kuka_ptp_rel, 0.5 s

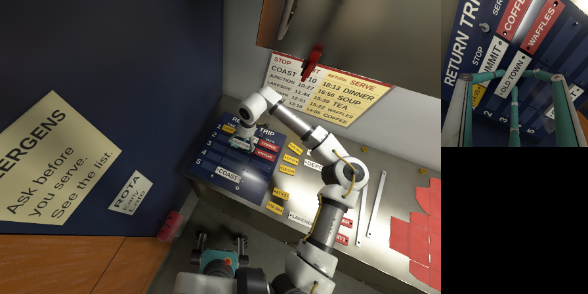R joints 114 28 -92 79 -80 95 71, 627 -59 32, 1 1 -100, -94 35 0, 40, tips 0 -30 199, 21 13 199, -21 13 199. Torso joints 201. Base. Camera 216 1 820, 45 5 -89, 10 -99 0

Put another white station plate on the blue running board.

PTP_REL {A1 -0.40, A2 0.12, A3 -0.13, A4 0.27, A5 -0.28, A6 -0.41, A7 0.10}
GRIP(24.6)
SET_thumb({thumb_x 0.0, thumb_y -2.1, thumb_z 0.5})
SET_index({index_x 0.6, index_y 1.7, index_z 0.0})
SET_middle({middle_x -0.2, middle_y 1.8, middle_z 0.0})
